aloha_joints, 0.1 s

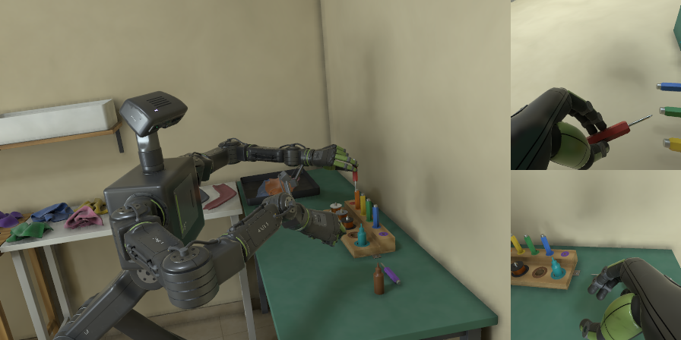R joints 91 51 -87 117 69 -45 83, 482 -47 151, -7 63 -77, 99 10 0, 35, tips 15 22 124, 24 72 126, 6 71 125, -10 40 66, -22 39 60. L joints 70 79 -71 110 4 -5 32, 584 314 217, 92 7 -39, -27 82 -51, 13, tips 15 -33 125, 24 -60 126, 6 -61 126, -10 -42 56, -22 -42 51. Torso joints 276. Base. Camera 521 -1097 663, -18 94 -29, 98 15 -12
[1.215, 1.375, -1.240, 1.922, 0.067, -0.081, 0.552, 0.13, 0.015, -0.033, 0.125, 0.024, -0.060, 0.126, 0.006, -0.061, 0.126, -0.010, -0.042, 0.056, -0.022, -0.042, 0.051, 1.587, 0.889, -1.527, 2.048, 1.205, -0.782, 1.453, 0.36, 0.015, 0.022, 0.124, 0.024, 0.072, 0.126, 0.006, 0.071, 0.125, -0.010, 0.040, 0.066, -0.022, 0.039, 0.060, 0.276, 0.000, 0.000, 0.000]

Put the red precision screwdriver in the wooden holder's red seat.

[1.344, 1.452, -1.383, 1.888, 0.011, 0.054, 0.502, 0.00, 0.017, -0.048, 0.119, 0.022, -0.051, 0.123, 0.005, -0.054, 0.122, -0.011, -0.042, 0.057, -0.021, -0.041, 0.052, 1.587, 0.888, -1.527, 2.047, 1.205, -0.782, 1.453, 0.36, 0.015, 0.022, 0.124, 0.024, 0.072, 0.126, 0.006, 0.072, 0.125, -0.010, 0.040, 0.066, -0.021, 0.039, 0.059, 0.276, 0.000, 0.000, 0.000]
